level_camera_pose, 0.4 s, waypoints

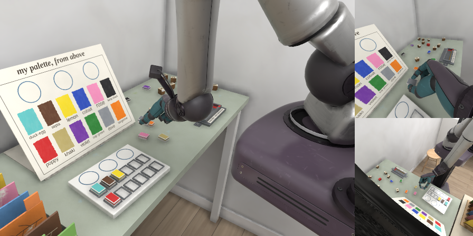R -65 390 655, -67 71 21, 28 -1 96, 6, tips 15 32 124, 15 61 125, 7 45 63, -10 43 56, -22 42 51. Base. Camera 496, 3 50 86, 100 -6 0
R484598414433571521528499596006t500500500i500500500m500500500r500500500l500500500 B500500500

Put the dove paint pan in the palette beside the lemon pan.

R489604387442574535551500586000t502515496i502486495r500499500
